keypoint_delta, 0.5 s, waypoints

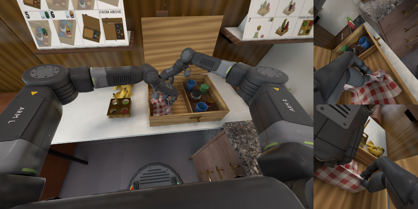R 58 470 497, 0 100 0, -100 0 4, 0, tips 14 34 124, 24 50 125, 6 48 126, -10 43 56, -22 42 51. L 72 468 365, 0 100 -1, -99 0 -13, 0, tips 13 -35 125, 23 -47 125, 6 -49 125, -10 -43 56, -22 -41 51. Base. Camera 584, 0 80 61, 100 0 0

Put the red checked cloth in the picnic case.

R561563506495499501504499501t506539480i494480490m497480487r500500500l501499501 L561564505502500501502500501t508459478i494517491m498517489r500500500l500500500 B500500500
